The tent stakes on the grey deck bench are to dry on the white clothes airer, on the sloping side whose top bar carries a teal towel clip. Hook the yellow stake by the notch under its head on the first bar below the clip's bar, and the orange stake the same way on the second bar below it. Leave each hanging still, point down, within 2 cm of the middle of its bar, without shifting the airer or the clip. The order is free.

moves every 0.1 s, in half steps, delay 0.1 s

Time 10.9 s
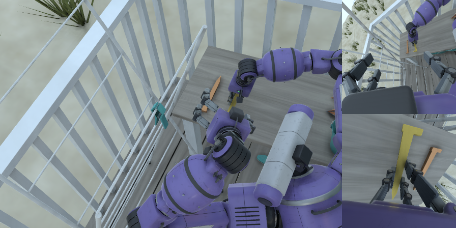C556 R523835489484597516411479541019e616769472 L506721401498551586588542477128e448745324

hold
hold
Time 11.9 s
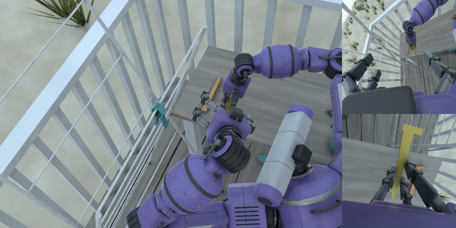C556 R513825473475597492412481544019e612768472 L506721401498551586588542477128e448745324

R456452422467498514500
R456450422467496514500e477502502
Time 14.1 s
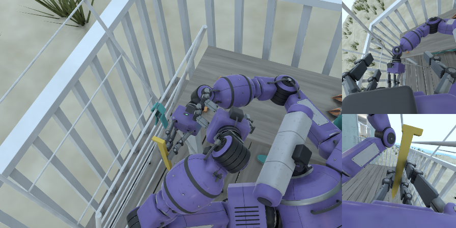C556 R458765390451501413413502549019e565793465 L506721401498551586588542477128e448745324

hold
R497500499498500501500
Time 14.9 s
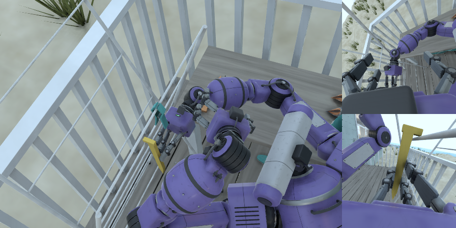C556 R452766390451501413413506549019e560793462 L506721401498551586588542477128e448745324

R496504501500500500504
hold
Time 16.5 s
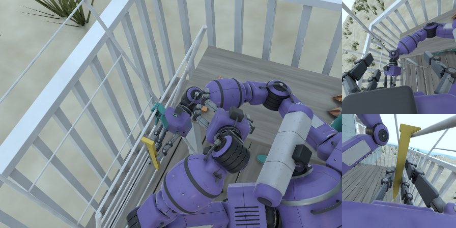C556 R449767391450500414414501550023e558795461 L506721401498551586588542477128e448745324

R492500503504502511500
R492502503503502509500
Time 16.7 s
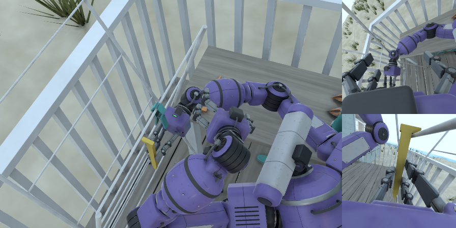C556 R447767392449500414414496551026e557795460 L506721401498551586588542477128e448745324

R494502502505502507500
R496500501502502506500
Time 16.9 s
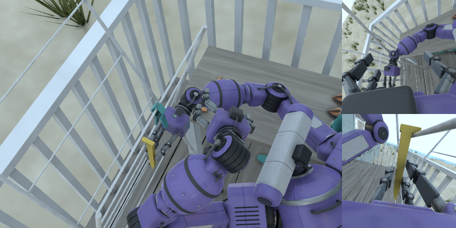C556 R447767392448499414415492551027e557796460 L506721401498551586588542477128e448745324

R496500501501502504500
R496500501501500504500
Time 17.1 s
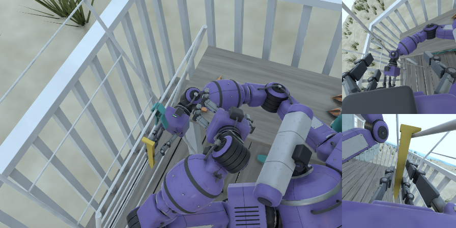C556 R446767392448499415415490552027e556797460 L506721401498551586588542477128e448745324

R498500501501500504500
R498500501
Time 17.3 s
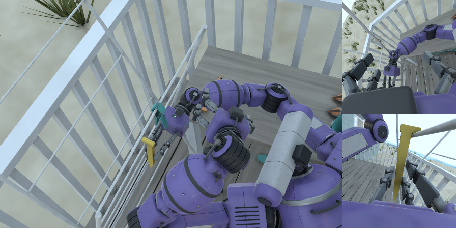C556 R446767392448498415415489552027e556797460 L506721401498551586588542477128e448745324

R498500501501500502500
hold
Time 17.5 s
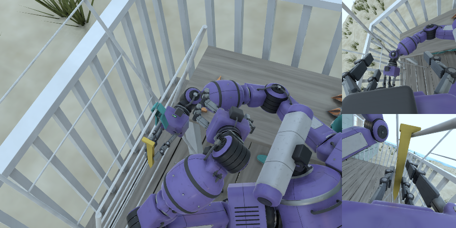C556 R446767392448498415415488552027e556797460 L506721401498551586588542477128e448745324

hold
hold
R500500500500500500518
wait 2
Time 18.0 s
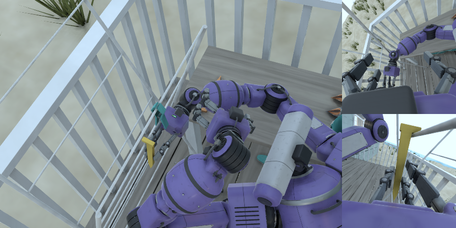C556 R446768392448498415415487552027e556798459 L506721401498551586588542477128e448745324

hold
hold
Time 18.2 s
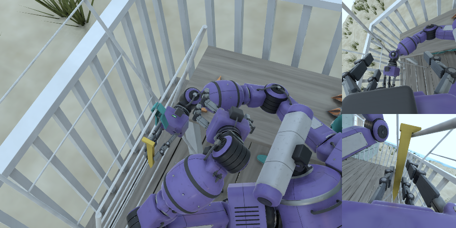C556 R446768392448498415415487552033e556798459 L506721401498551586588542477128e448745324

hold
hold
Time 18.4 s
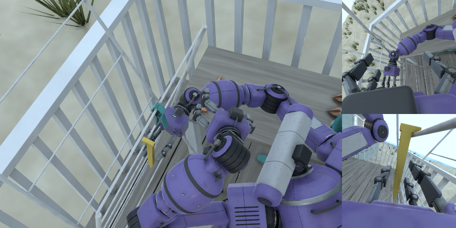C556 R446768392448498415415487552045e556798459 L506721401498551586588542477128e448745324

hold
R507500508500504500500
R514500516500508500500
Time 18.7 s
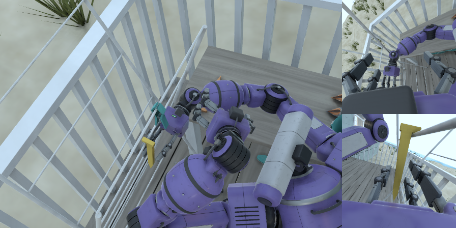C556 R446768392448498415416487552045e556798459 L506721401498551586588542477128e448745324

R522500526498512501500e541496526
R529504534500514500500
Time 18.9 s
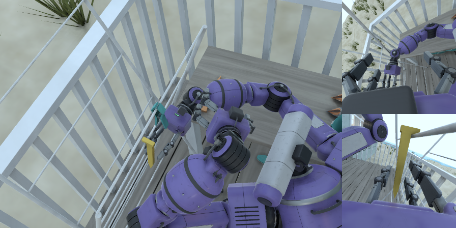C556 R448767395444498417418487556045e559798461 L506721401498551586588542477128e448745324

R535522547511512496500
R539542558524506490500
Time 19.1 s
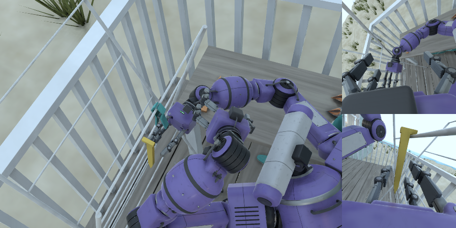C556 R451768399440499420421487560045e565797465 L506721401498551586588542477128e448745324

R541552564531504485500
R540552566533504484500
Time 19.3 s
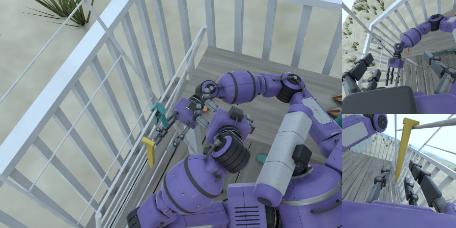C556 R456774406438510422422485560045e571794468 L506721401498551586588542477128e448745324

R541552568533504486500
R541552570533504486500
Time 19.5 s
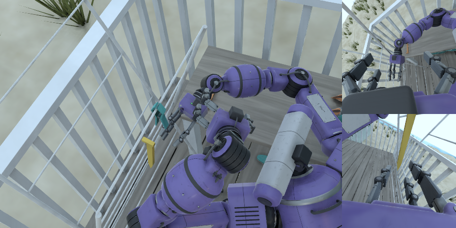C556 R459778411438520424422482560045e578789470 L506721401498551586588542477128e448745324

R540552571533504484500
R538550572532504482500e537456504
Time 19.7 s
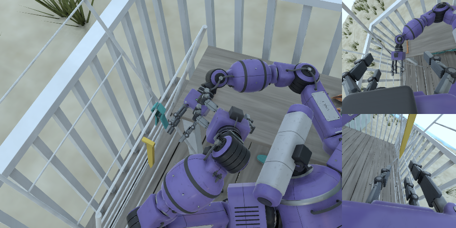C556 R464784419438532429422479559045e584785472 L506721401498551586588542477128e448745324

R538550572532504482500e532456501
R538548573533504484500e530462500
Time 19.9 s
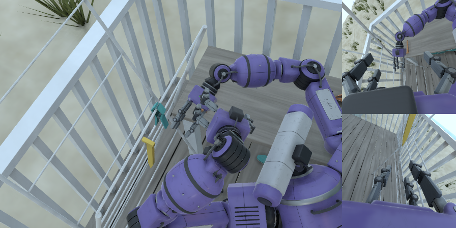C556 R469791429439547436422476557045e588781473 L506721401498551586588542477128e448745324

R536548574533504484500
R535546575533504484500
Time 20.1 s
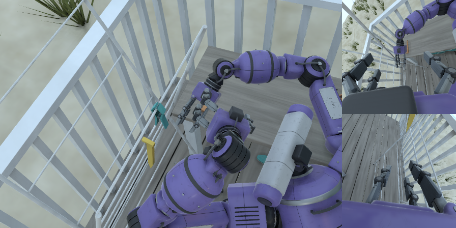C556 R473797438441558444421474555045e592777473 L506721401498551586588542477128e448745324

R533546575533504484500
R533544577532506482500
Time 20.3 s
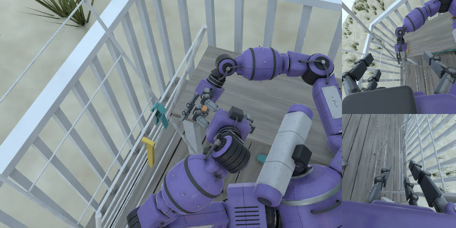C556 R476801444443565450420472554045e595774473 L506721401498551586588542477128e448745324

R533546577532506482500
R534546579532504482500
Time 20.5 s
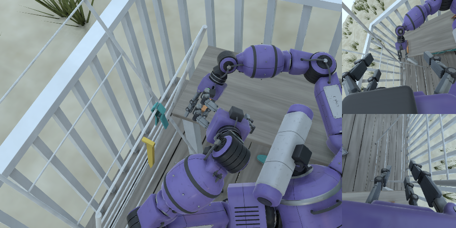C556 R480806452447574459420471552045e596772472 L506721401498551586588542477128e448745324

R534546579532504482500e507472495
R532544580532504482500e504476494
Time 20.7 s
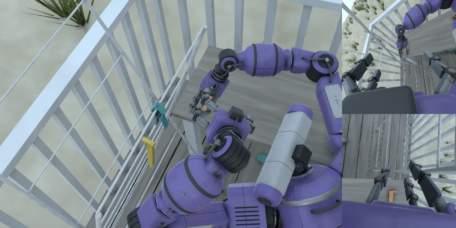C556 R484811461451582470419470550045e597770472 L506721401498551586588542477128e448745324

R531542578535504484500e502482495
R532544580533504484500
